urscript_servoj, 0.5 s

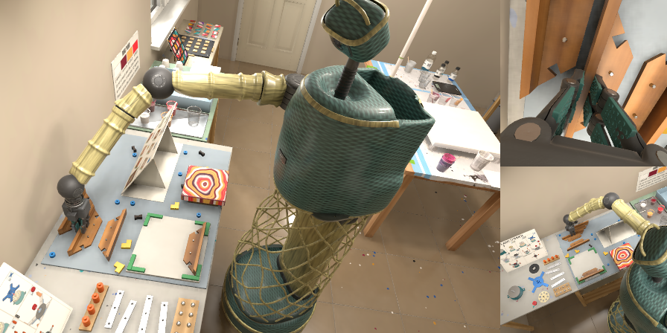R joints 94 15 39 61 124 50 -34, 919 -159 847, 0 0 -100, -91 41 0, 11. Torso joints 820. Base. Camera 761 792 2067, -35 -64 -68, -93 34 16
servoj([1.6351, 0.2590, 0.6729, 1.0639, 2.1618, 0.8734, -0.5954])
rq_move(229)
set_torso([0.820])
set_base([0.000, 0.000, 0.0000])

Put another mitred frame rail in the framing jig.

servoj([1.7471, 0.2686, 0.6644, 1.2421, 2.1225, 0.8656, -0.6541])
rq_move(255)
set_base([0.000, 0.000, -0.0001])
